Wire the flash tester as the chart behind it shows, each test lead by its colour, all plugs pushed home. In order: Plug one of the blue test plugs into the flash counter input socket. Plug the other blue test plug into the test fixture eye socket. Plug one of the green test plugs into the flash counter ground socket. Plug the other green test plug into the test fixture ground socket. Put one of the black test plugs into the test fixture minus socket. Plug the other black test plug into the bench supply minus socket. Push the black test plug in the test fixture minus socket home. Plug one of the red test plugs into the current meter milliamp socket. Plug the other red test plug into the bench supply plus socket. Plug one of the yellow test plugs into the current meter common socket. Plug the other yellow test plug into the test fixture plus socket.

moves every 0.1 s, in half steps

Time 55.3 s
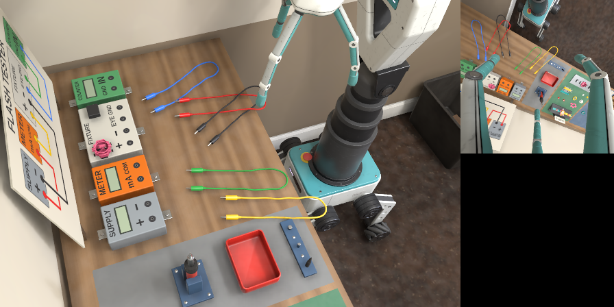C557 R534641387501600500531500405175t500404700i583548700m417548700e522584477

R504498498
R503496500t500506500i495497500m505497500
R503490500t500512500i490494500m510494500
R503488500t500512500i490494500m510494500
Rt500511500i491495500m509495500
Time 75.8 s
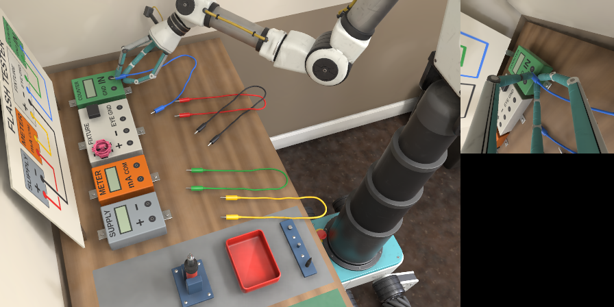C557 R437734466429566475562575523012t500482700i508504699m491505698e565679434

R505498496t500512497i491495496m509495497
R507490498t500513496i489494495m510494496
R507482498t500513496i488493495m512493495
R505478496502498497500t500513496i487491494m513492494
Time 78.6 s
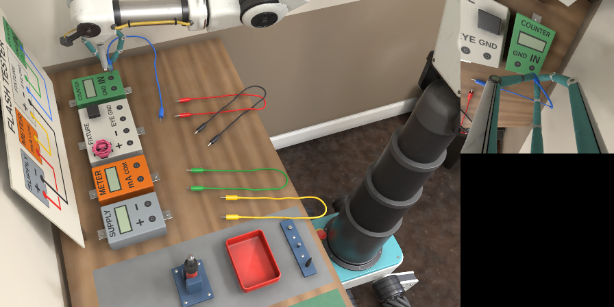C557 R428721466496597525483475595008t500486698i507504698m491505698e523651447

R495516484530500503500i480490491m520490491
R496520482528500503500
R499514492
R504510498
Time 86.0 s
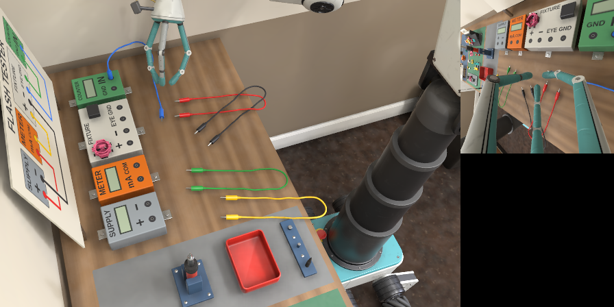C557 R467715446493577437508564577026t500481699i517510700m483510699e564668481

R503498500
R503498500
hold
R504514498
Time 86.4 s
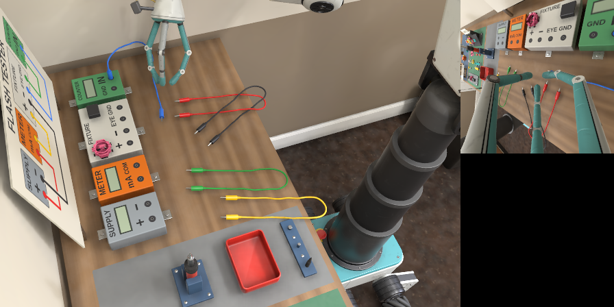C557 R467716447493577437508564577026t500481699i517510700m483510699e564668481

R503544500
R504574498
R501588498
R501576498
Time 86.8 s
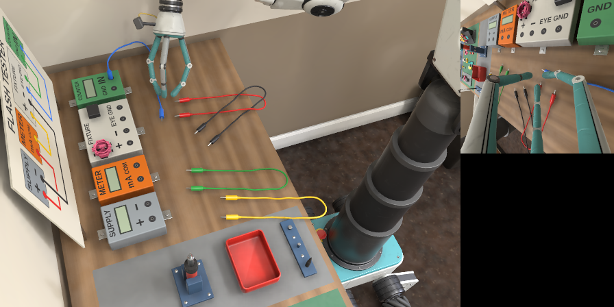C557 R468729446494577436508564577026t500481699i517510700m483510699e564669479

R503544500
hold
R504500498
hold
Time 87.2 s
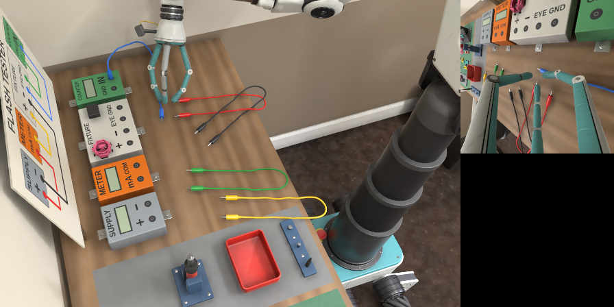C557 R468733447493577437508564577026t500481699i517510700m483510699e564669478

hold
hold
R492510497500496500500
R485522494500490500500
R477530490497488500500
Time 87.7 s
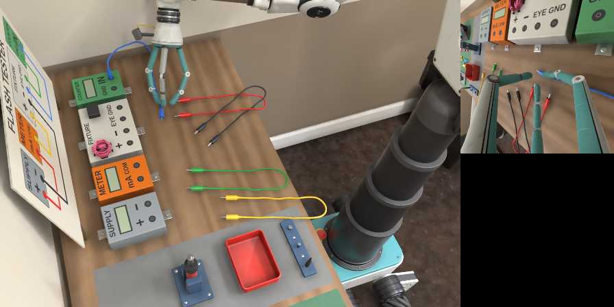C557 R466736446496577436505564577026t500481699i517510700m483510699e561669477

R479532492499488502500
R488532489500492500500
R495532486
R501532488
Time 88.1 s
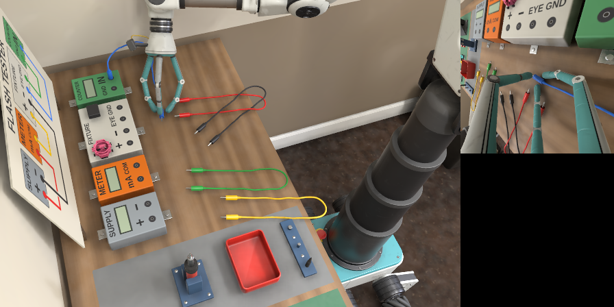C557 R463742444499576435502565576025t500481699i516509699m483509699e554666474

R502526494
R505520496
Rt500505500i497502501m504503501
R506514492i497503502
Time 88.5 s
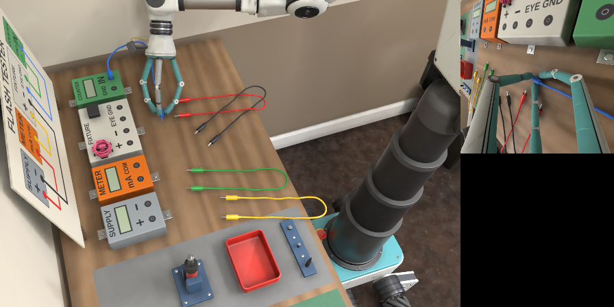C557 R463744444498577436502564576017t500484699i513502697m485502697e552666474

Rt500505500m503505502
Rt500499500i498504502m499508502
Ri497504502
hold
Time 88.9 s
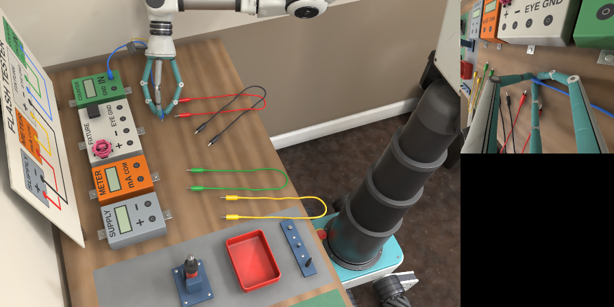C557 R463744444498576436502564576014t500483700i509500698m486501697e552666473

Rt500501500i501506502
Rt500505498i497504500m504505501
Rt500508498i493502499m507503500
hold
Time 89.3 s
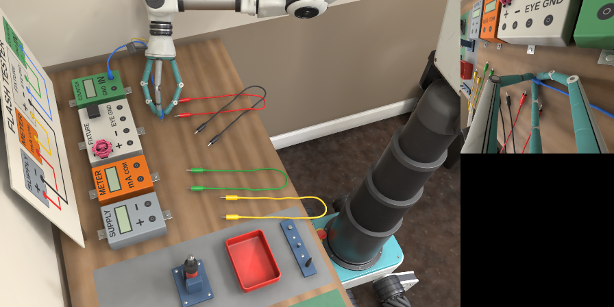C557 R463744444498576436502564576012t500485699i509500697m487501696e552666473

R506506495m506503500
R506498495i494502499
R506492495t500506498
R508486496t500505498i494500498m506501500
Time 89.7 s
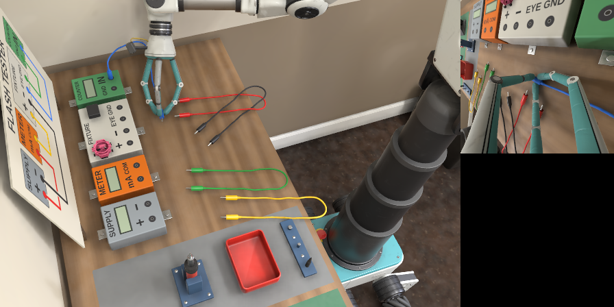C557 R463743444499577436502564577010t500489698i508502698m487504698e553666473

R507478498t500503499i493498498
R504468498i493498497m508497497
R501468498t500501500i494499498m507500498
Ri494500498
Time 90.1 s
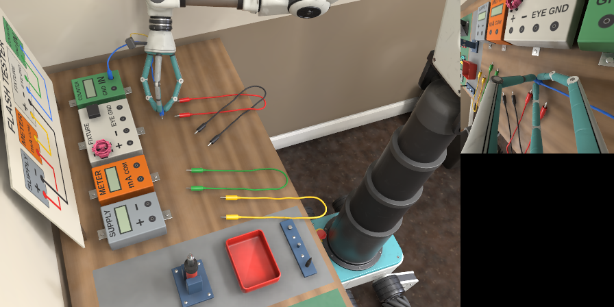C557 R463739443499577436502564577009t500490698i508502698m487504698e554667475

R504490498m506500498
Rm506498498
hold
R503496500m506499498
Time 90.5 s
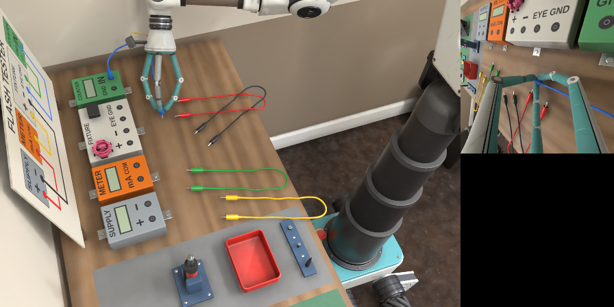C557 R463739443499577436502564577009t500490698i508502698m487505698e555667475

R502488497502506501500i494499498
R500472493502520501500
R500458487503536502500
R498448483503554502500
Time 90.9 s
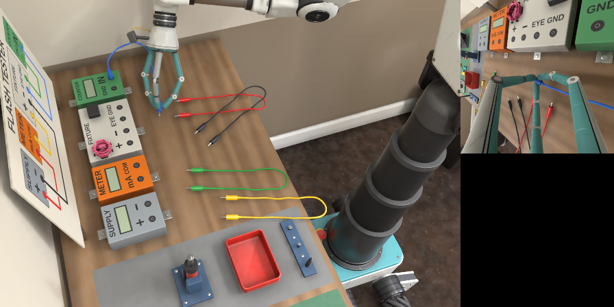C557 R462734442489578438513563577009t500490698i508502698m487505698e560669475

R496448479502566504500
R492454471498574506500
R484466465491574508500
R477480460488574509500
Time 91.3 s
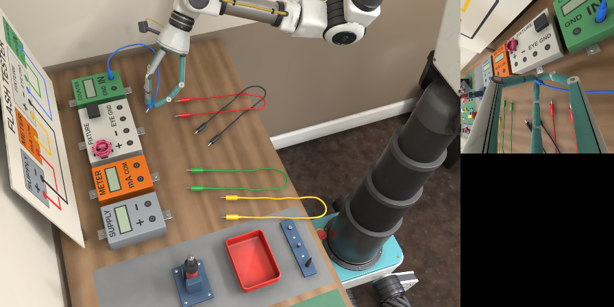C557 R458727438460575448543566562009t500490698i508502698m487505698e577678465

R474492458486572512500
R474500458484568511500
R475512464486552512500
R473530470491534508500
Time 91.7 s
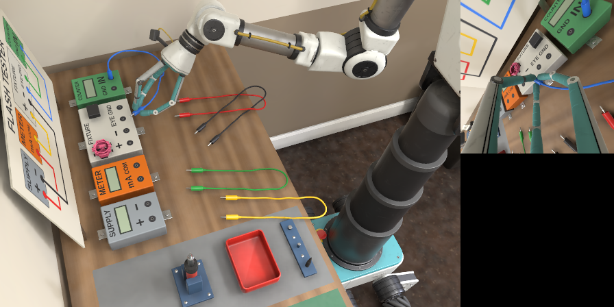C557 R451727432437568462558573536009t500490698i508502698m487505698e586683443

R479538482496516505500
R487534490
R497522498
R503510500
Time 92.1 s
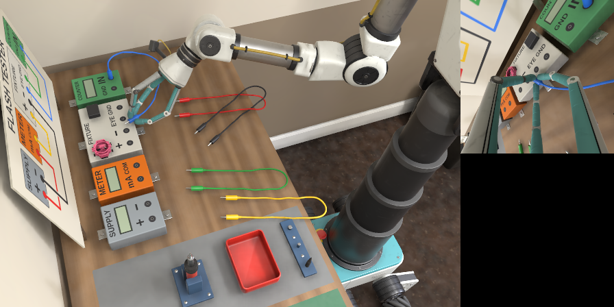C557 R448733430435567464558575532009t500490698i508501698m487504698e585683438

hold
Rt500502499i495501499
hold
hold
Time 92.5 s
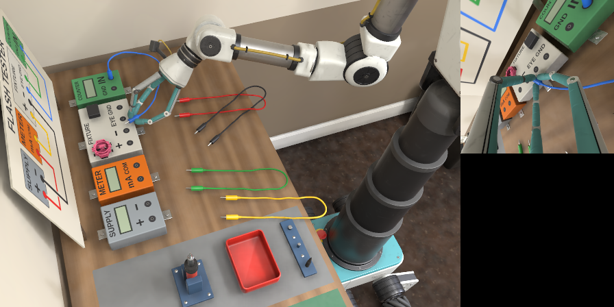C557 R448733430435567464558575532009t500489697i508501698m487504698e585683438

R506506499t500501500i498500500m503500500
R509508502t500500501i500499500m500499500
R514512501t500499500i501501500m499501500
R516512499t500499500i501502500m499502500
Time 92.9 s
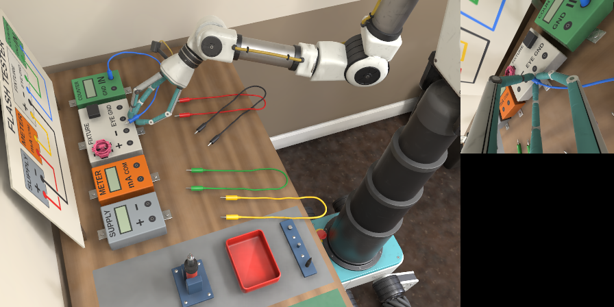C557 R449734431434566464558575532014t500485699i509499697m486504698e586684438

R515510496t500500499i502504500m498502500
R513506492t500499500i501506502m502503501
Rt500499500i501505502m503502501
Ri502504501
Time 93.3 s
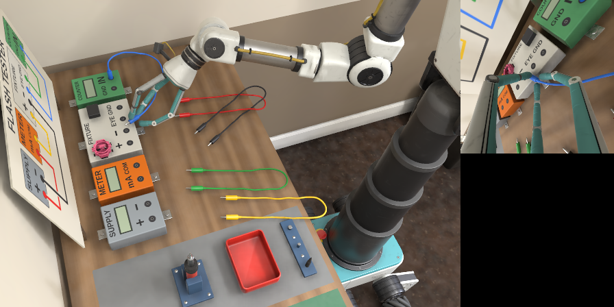C557 R451735430434566464558575532019t500479699i511506699m487507699e588684437

Rt500500501m503498500
R502502497t500501500m504498500
Rt500501499
Rt500503499m500501500
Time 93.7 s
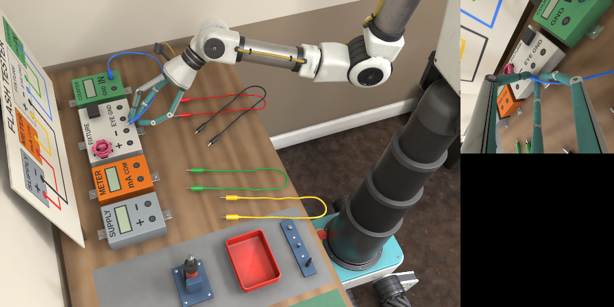C557 R451735430435567464558575532019t500478699i512507699m491505699e588684437

Rt500509498i492495497m506496497
Rm507496497
hold
Rt500508498i496498499
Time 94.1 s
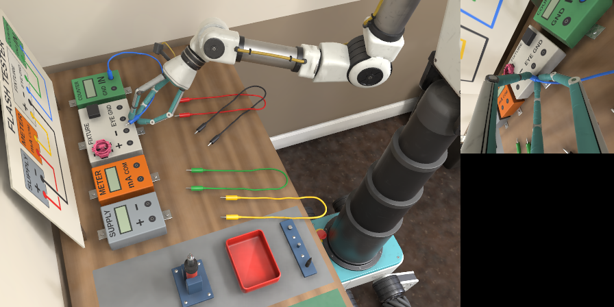C557 R450735430434566464558575532012t500480699i508504698m494504698e588684437

R504494498t500510497i494497498m506496498
R505486496t500511497i493496497m507495497
R504480498t500511497i491494496m509494496e500500507
R504474498503500500500t500511497i490493496m510493496e498500509
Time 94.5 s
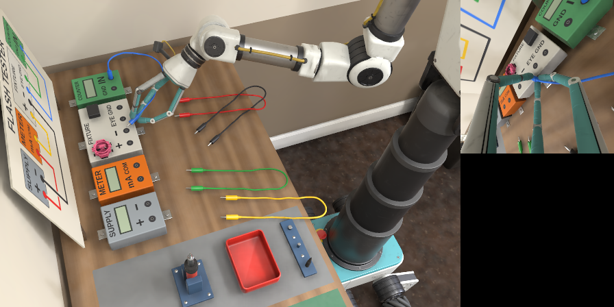C557 R451733430435567464558574532008t500484698i507505697m494504698e588684437

R500468497514494495500
R495462494527488490500
R490460490543480482500i490494496m510493495
R487464490554474475500
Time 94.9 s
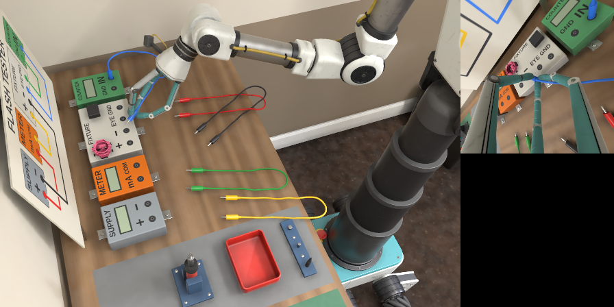C557 R450727429443577472560562551008t500484698i507504697m495504698e583683438

R482464494557468470500
R479470494557464467500
R478474496555462463500
R476478495552460461500
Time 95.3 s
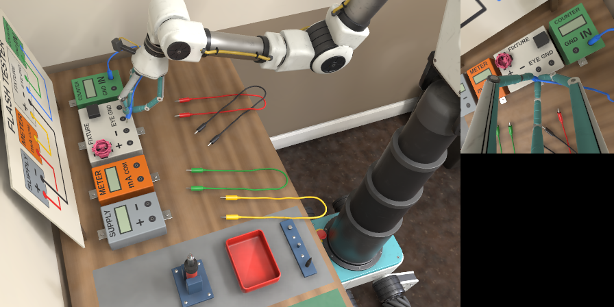C557 R447724430466594493554526580008t500484698i507504697m495504697e564679442

R474480495548460459500e371442509
R474482495544460458500e374432498
R474486495538462459500
R476488495533464460500
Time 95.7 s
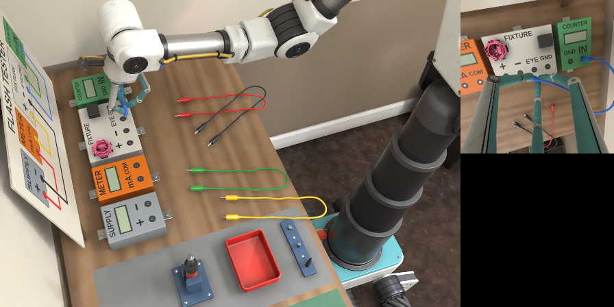C557 R444722431491599514533490594008t500484698i507504697m495504697e541667441

R481492496526470465500
R485494496519476472500
R492494497510486483500
hold
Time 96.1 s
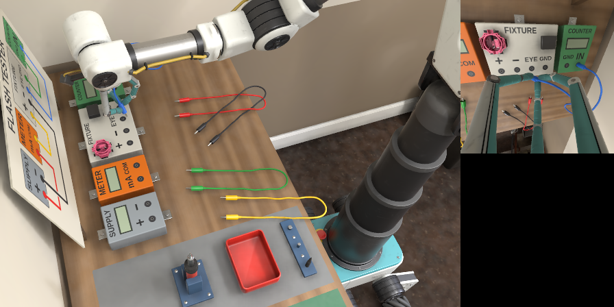C557 R441721431504597525518475595008t500484698i507504697m495504697e528656436

hold
hold
R503498500
hold
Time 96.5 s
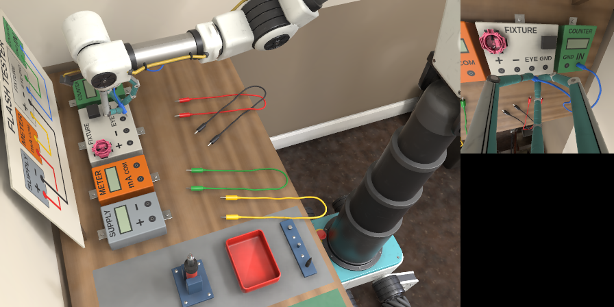C557 R442721431504597525517475595008t500484698i507504697m495504697e527656436

hold
hold
R504498498506500515500
R508500496512500527500
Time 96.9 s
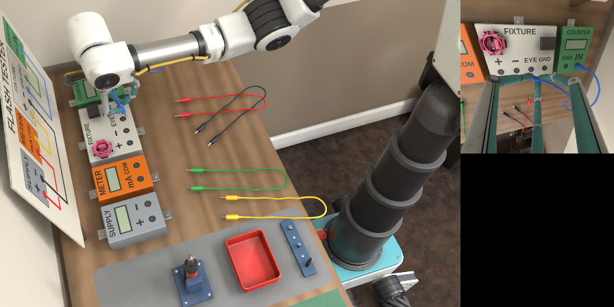C557 R441721431500596527519474595008t500484698i507504697m495504697e528657436

R514504498516500535500
R512502497515500536500
R510500497511500526500
R504498498
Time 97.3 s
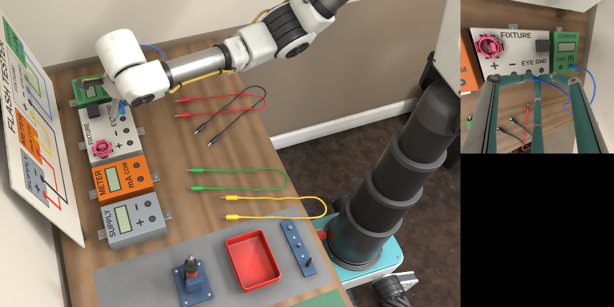C557 R442722431481592534524470592008t500484698i507504697m495504697e539666440

hold
hold
hold
R501504498496500502500
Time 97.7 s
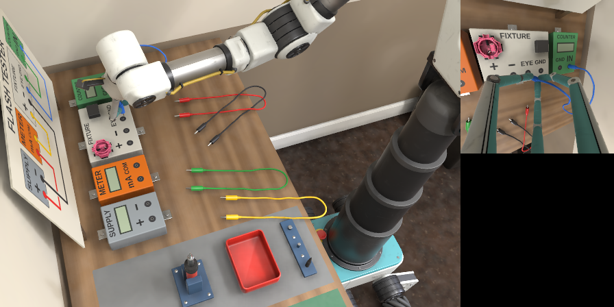C557 R441722431481592535524470592008t500484698i507504697m495504697e539666440

R501510498492500504500
R500512500
R501510498
R501506498
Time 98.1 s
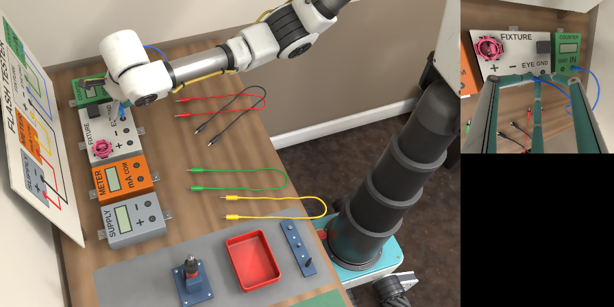C557 R441724431480593531525474593008t500484698i507504697m495504697e540667441

R502506497
R503504500
R503504500
R503504500
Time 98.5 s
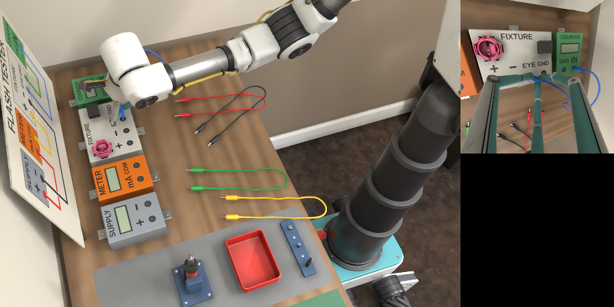C557 R441726431480593531525474593008t500484698i507505697m495504697e540667441

R502504497
Rt500510497i489493495m510492495e495498506
Rt500512496i487491494m512491494
R503502500t500513496i485489493m514489494
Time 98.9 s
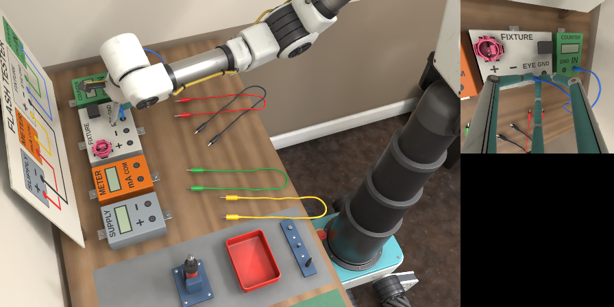C557 R441726431479593532525474593007t500485698i506505697m496505697e540667441

R503502500498500499500t500514496i484489493
hold
Ri484488492m514488493
hold
hold
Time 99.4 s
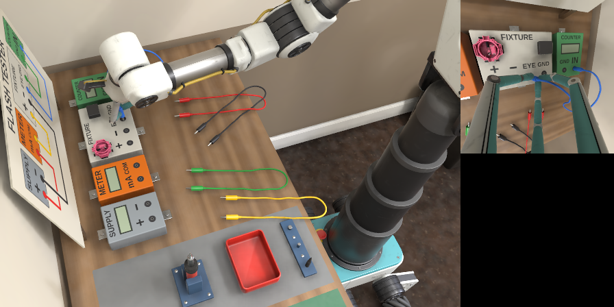C557 R441726431480593531525474593007t500485698i506505698m496505697e540667441

R506492499
R507480500
R507472500
R507468500t500510497i491493496m508493496
